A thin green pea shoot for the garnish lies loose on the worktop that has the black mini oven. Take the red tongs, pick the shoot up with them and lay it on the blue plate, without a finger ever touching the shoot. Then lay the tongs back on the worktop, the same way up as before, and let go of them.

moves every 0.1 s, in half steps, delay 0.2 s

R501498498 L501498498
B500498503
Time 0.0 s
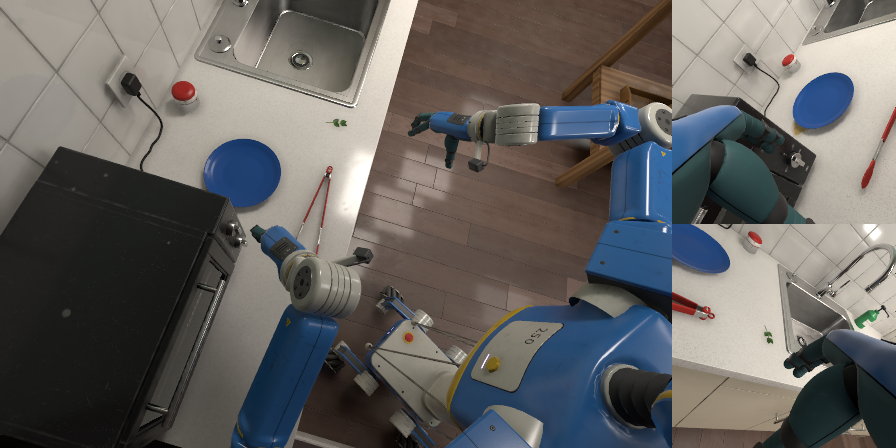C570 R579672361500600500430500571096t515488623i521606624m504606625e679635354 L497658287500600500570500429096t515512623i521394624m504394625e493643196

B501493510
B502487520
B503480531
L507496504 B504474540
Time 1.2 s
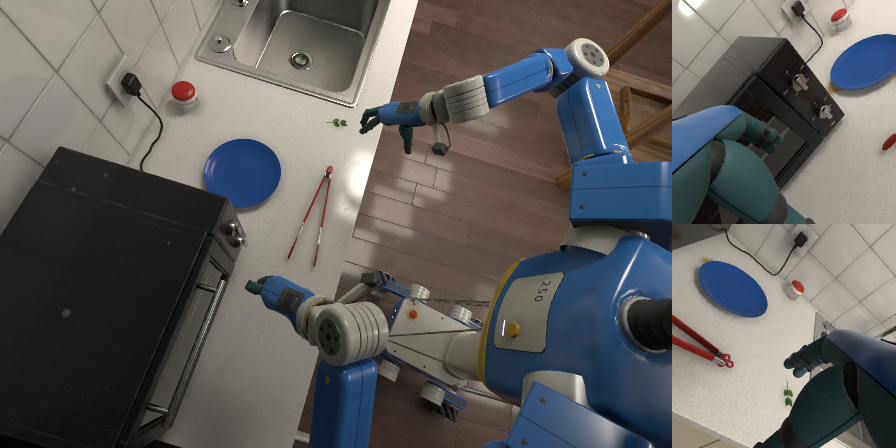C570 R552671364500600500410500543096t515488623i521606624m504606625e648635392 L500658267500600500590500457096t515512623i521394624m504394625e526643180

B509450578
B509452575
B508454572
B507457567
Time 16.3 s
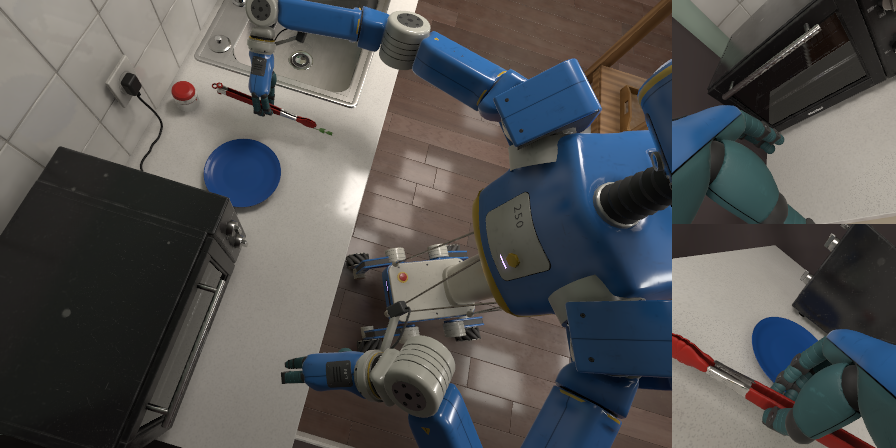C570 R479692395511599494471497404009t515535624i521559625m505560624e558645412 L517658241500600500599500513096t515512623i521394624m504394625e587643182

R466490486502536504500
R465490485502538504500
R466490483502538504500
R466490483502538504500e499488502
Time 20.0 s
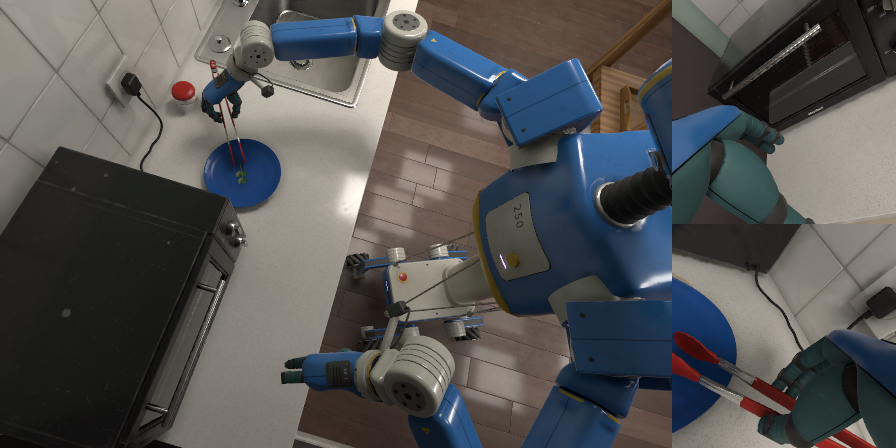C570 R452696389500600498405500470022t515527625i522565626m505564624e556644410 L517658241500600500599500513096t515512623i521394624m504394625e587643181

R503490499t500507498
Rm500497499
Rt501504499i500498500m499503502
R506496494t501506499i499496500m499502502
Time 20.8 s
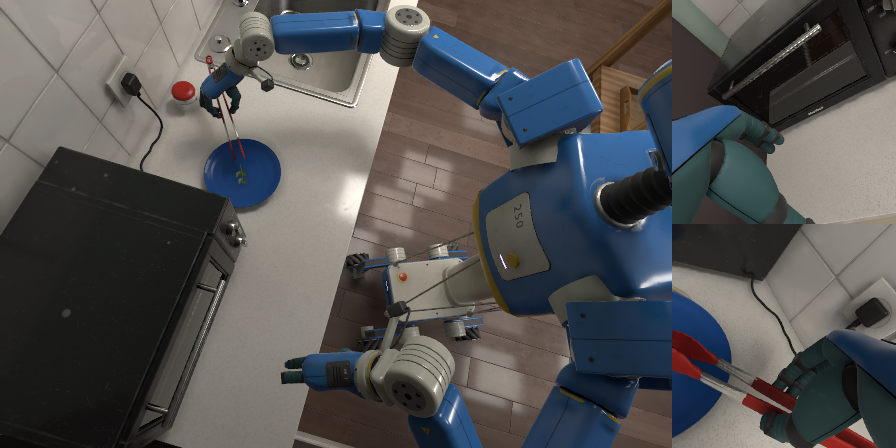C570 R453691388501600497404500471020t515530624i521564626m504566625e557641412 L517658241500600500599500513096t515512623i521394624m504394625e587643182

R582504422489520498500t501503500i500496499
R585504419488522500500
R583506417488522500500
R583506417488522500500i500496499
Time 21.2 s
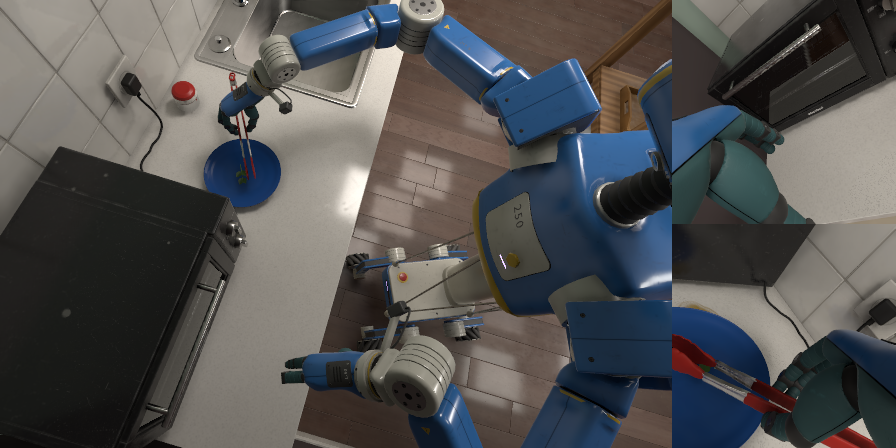C570 R466693375500600492402499483018t515531624i521562625m504565625e565639420 L517658241500600500599500513096t515512623i521394624m504394625e587643182

R585506419488524500500
R583504420488524500500i500497499
R585504419488522500500m500501500e498518496
R585506419488522500500e489522488
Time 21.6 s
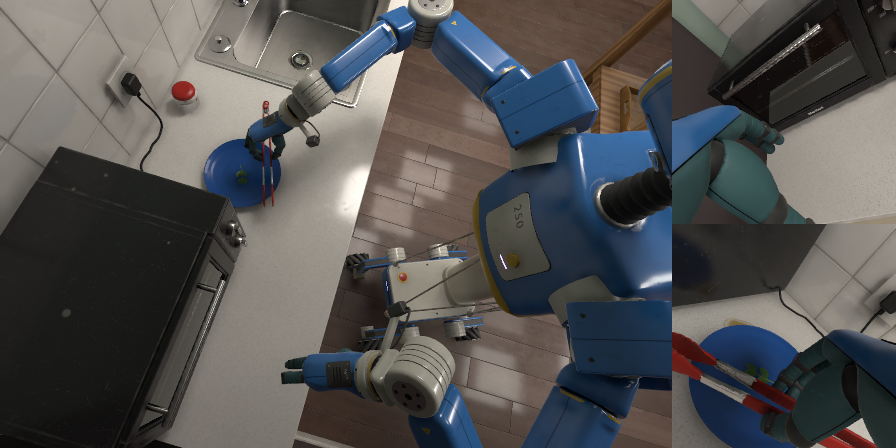C570 R483695359498599484400498499019t514530624i521563625m504565625e570639424 L517658241500600500599500513096t515512623i521394624m504394625e587643182

R585508419489522502500i500496499e483530482
R582514419489522502500
R575524427492520502500
R564536439492516502500
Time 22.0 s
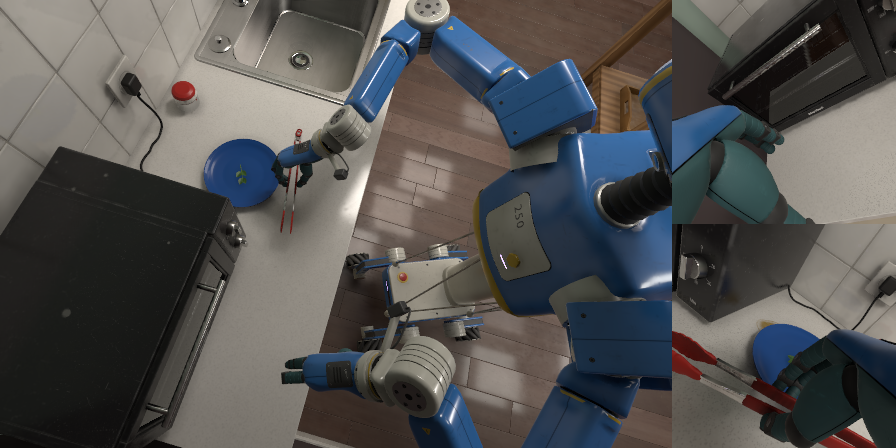C570 R499697342494597478401497515020t515530624i521564625m504566625e569644422 L517658241500600500599500513096t515512623i521394624m504394625e587643182

R544542457494510501500
R527542477497506501500
R514532490
R507522497
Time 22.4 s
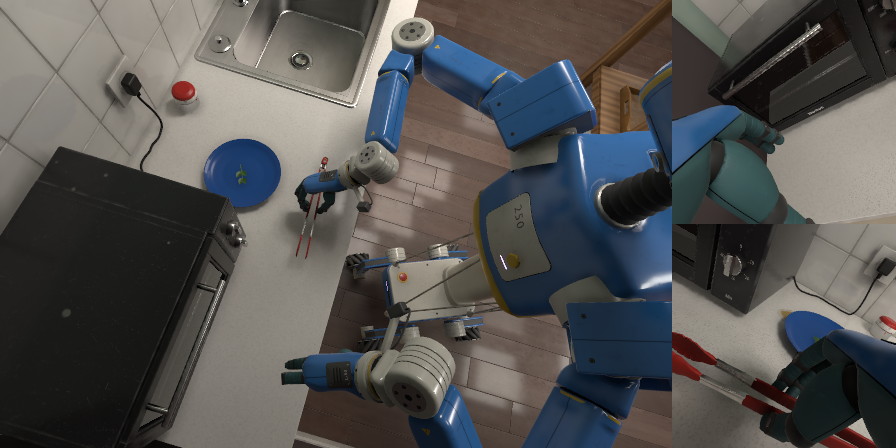C570 R512704329489596473404496526021t515530624i521564625m504566625e566655416 L517658240500600500599500513096t515512623i521394624m504394625e587643182

R503510499
hold
hold
hold
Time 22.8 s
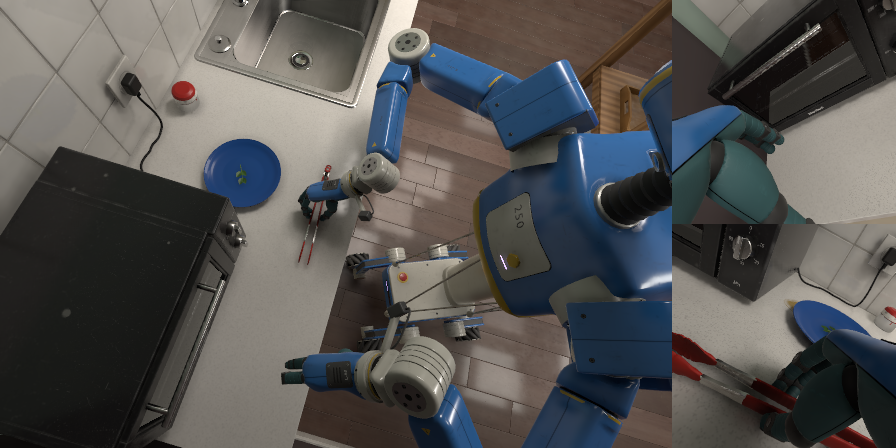C570 R513709328489596473404496527020t515530624i521564625m504566625e566659415 L517658241500600500599500513096t515512623i521394624m504394625e587643182

hold
hold
R501500503
hold
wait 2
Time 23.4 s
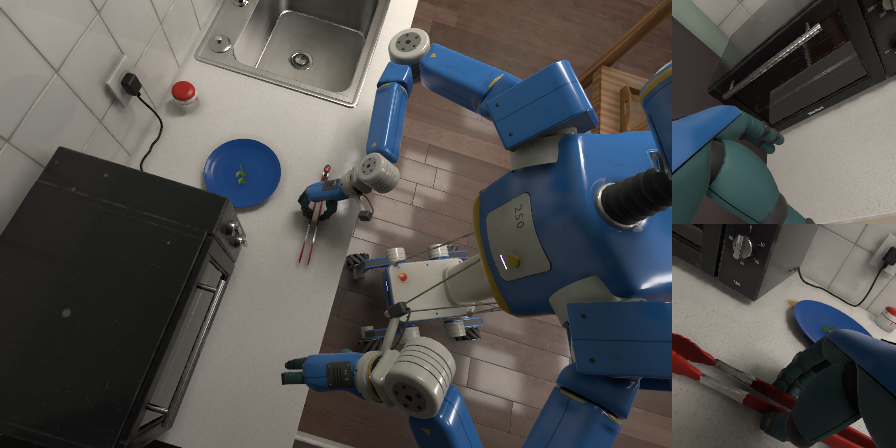C570 R513709328489596473404496527020t515530624i521564625m504566625e566659415 L517658240500600500599500513096t515512623i521394624m504394625e587643182

R502498501t501502500i500498500
R502496501t500499500i500500501
Rt500498500i500502500m500502500
Rt500496500i500503499m500504500
Rt500490500i500510499m500511500
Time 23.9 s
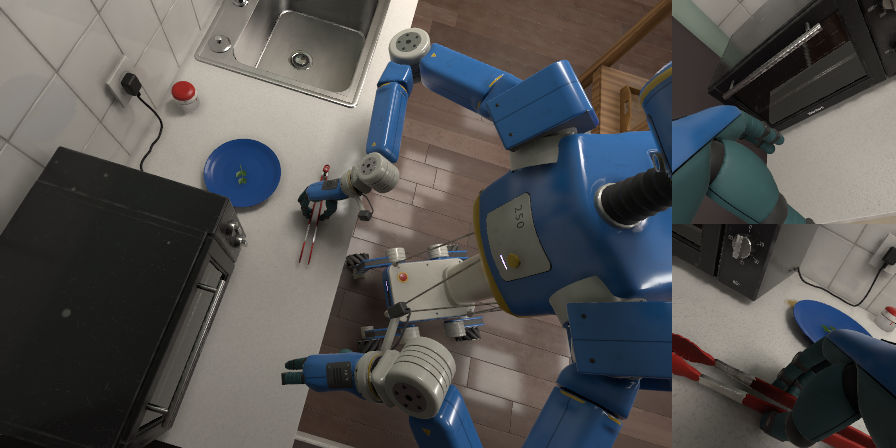C570 R513709328489596473404496527020t515530624i522564626m504566625e566659415 L517658240500600500599500513096t515512623i521394624m504394625e587643182

Rt501476499i499523498m500522499
Rt501475499i499523498m500525499
Rt501480498i499517498m500514500
Rt500496499i500503500m500501500
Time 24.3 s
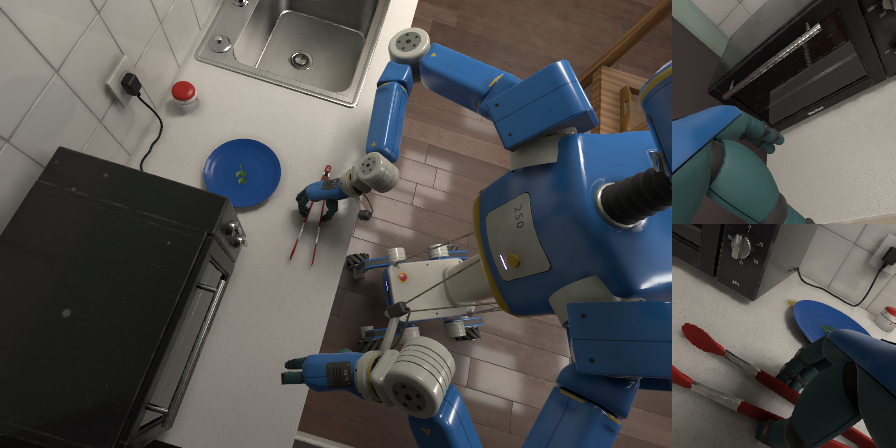C570 R513709328489596473404496527046t515518625i522578626m504578625e566659415 L517658241500600500599500513096t515512623i521394624m504394625e587643182

Rt500504500i500496501m500494500
Ri500494501m500495500
R502494501t500503501
R502480501
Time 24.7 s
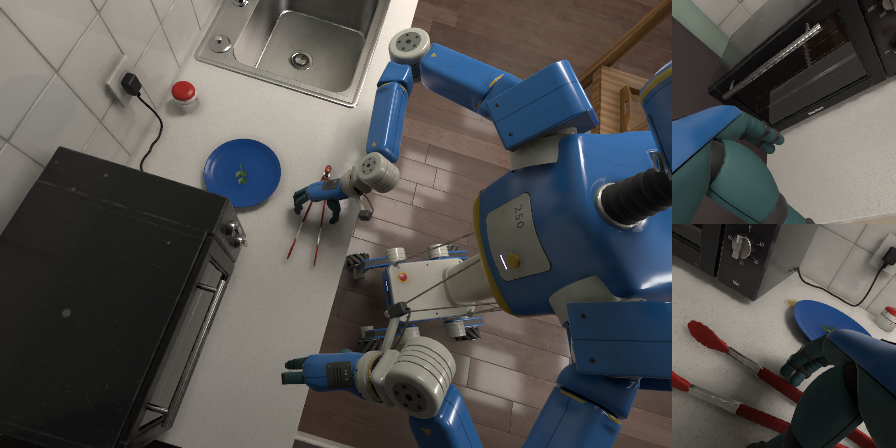C570 R513709328489596473404496527073t515503624i521591625m504590625e566659415 L517658240500600500599500513096t515512623i521394624m504394625e587643182

R503462499
R508436498e487466501
R515414498e485454502
R530404493e484456499
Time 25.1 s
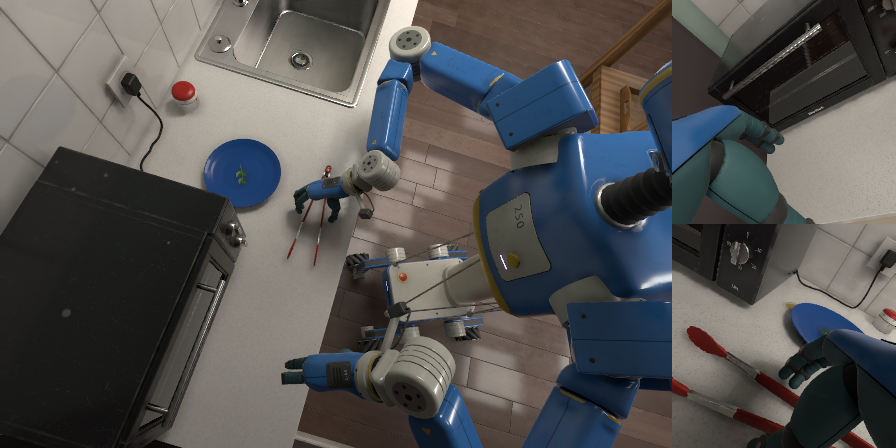C570 R513706328489596473404497527067t515506624i521588625m504587625e566658415 L517658241500600500599500513096t515512623i521394624m504394625e587643182

R546408487e482460495
R551426487
R541448491
R525470494
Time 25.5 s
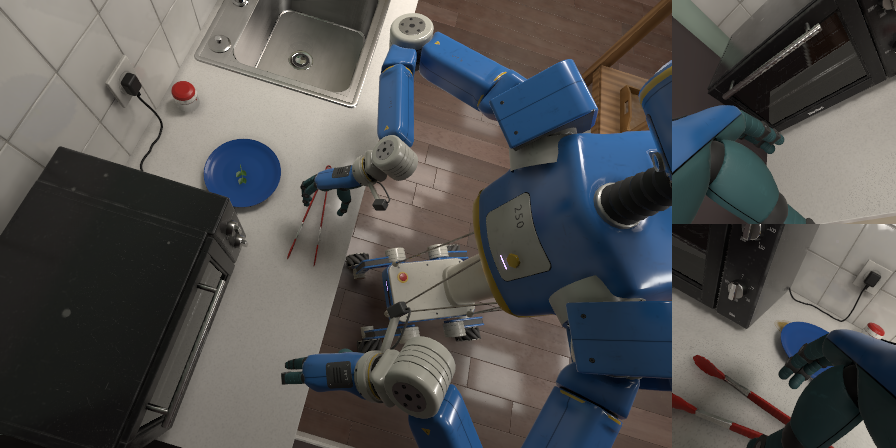C570 R517691327489596473404496527067t515506624i521588625m504587625e562649416 L517658241500600500599500513096t515512623i521394624m504394625e587643182

hold
hold
hold
hold
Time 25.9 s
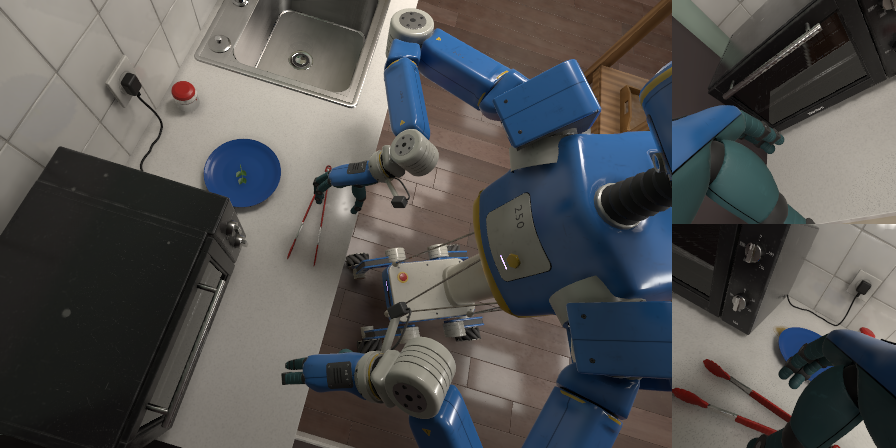C570 R524681325489596473404496527067t515506624i521588625m504587625e561646415 L517658240500600500599500513096t515512623i521394624m504394625e587643182

hold
hold
hold
hold
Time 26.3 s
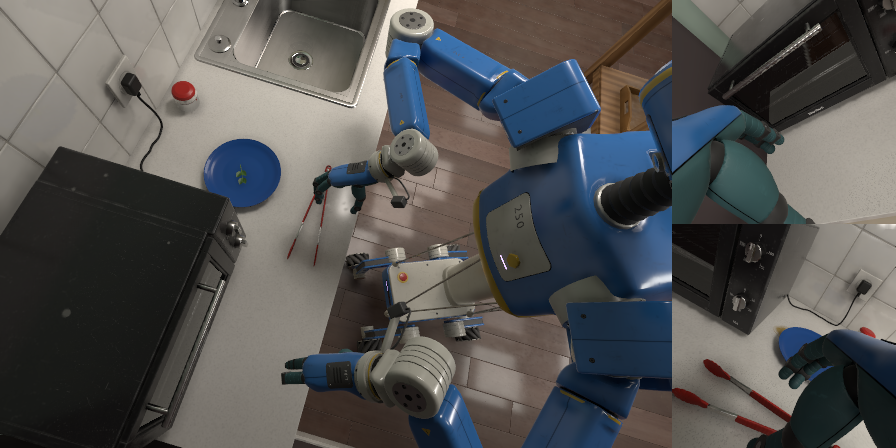C570 R524682325489596473404496527067t515506624i521588625m504587625e561646415 L517658240500600500599500513096t515512623i521394624m504394625e587643182

hold
hold
hold
hold
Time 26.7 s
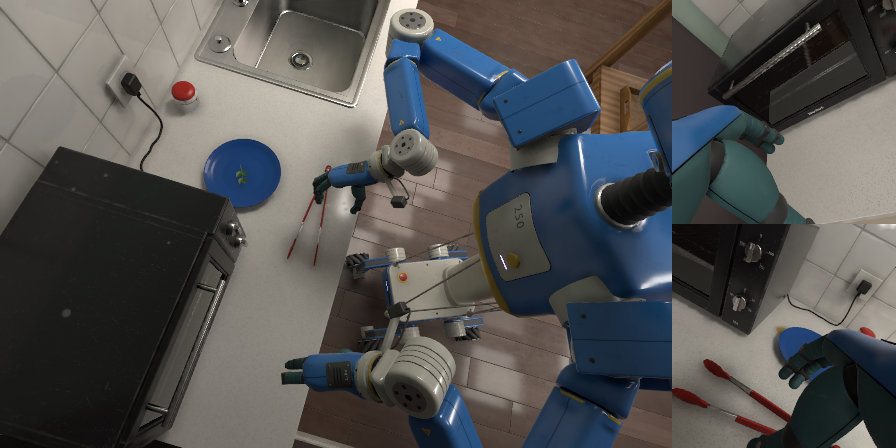C570 R524682325489596473404496527067t515506624i521588625m504587625e561646415 L517658240500600500599500513096t515512623i521394624m504394625e587643182

done
